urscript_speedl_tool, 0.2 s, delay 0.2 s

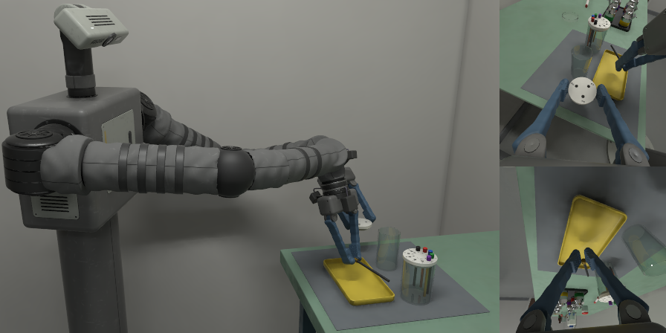R 249 574 1088, 24 93 -28, 77 0 64, 8. L 300 543 1246, 37 61 -71, -89 1 -46, 58. Camera 1489, 0 30 95, 100 0 0

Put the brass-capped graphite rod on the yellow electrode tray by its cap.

speedl(in_tool([0.027, -0.001, 0.051, 0.00, 0.00, 0.00]), a=5) # right
rq_move(255) # right
speedl(in_tool([0.000, 0.000, 0.000, 0.00, 0.00, 0.00]), a=5) # left
rq_move(156) # left
